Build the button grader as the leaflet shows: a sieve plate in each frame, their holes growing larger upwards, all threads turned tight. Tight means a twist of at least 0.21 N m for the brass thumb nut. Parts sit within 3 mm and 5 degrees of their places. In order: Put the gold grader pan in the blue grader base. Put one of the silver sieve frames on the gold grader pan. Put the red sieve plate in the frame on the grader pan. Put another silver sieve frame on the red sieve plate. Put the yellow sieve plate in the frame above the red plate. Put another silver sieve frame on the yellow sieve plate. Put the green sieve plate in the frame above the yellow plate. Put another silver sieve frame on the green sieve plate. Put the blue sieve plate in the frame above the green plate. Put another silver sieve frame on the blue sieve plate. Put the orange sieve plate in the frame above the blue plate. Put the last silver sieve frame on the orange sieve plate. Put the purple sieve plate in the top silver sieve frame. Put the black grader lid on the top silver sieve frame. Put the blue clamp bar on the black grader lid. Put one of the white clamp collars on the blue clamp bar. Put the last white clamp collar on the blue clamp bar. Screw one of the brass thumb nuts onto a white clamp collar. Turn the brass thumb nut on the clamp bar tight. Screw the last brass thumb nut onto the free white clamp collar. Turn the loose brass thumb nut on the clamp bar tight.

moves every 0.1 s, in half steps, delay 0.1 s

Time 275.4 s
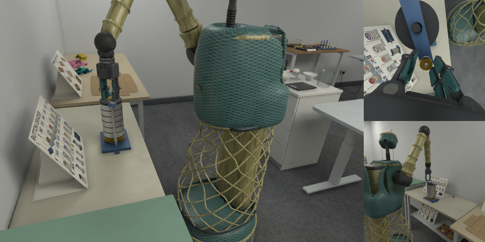C526 R426600514500600500598500480038e468456586

R502500501500404500500e442526556
R500502500500396500500
R501500498500394500500
R501500498500394500500
R500500500500396500500
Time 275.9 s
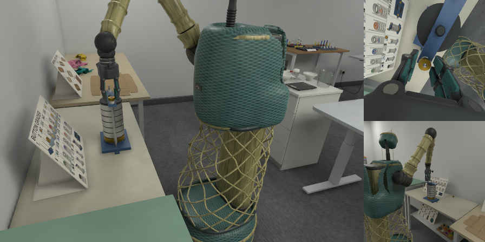C526 R426600514500600500577500564038e451465603

R500502500500396500500
R501502498500394500500
R501500498498394499500e448552545
R503500500498396499500
R503500500500396500500
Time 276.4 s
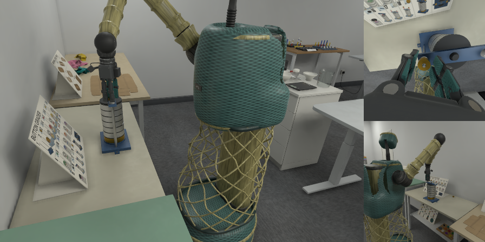C526 R426600514500600500490500599038e436478616

R501502498500394500500
R500502497500394500500
R500500500498394499500
R502500501498394499500
R502500501500394500500
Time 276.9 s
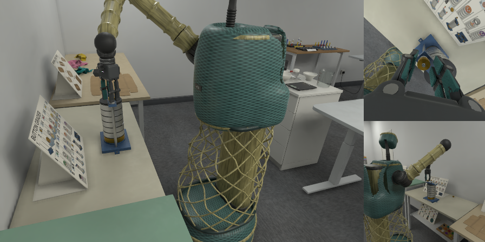C526 R426600514500600500412500547038e425493624

R501500498500396500500
R503500497500396500500
R501500498498394499500
R500500500498394499500
R500502500500394500500
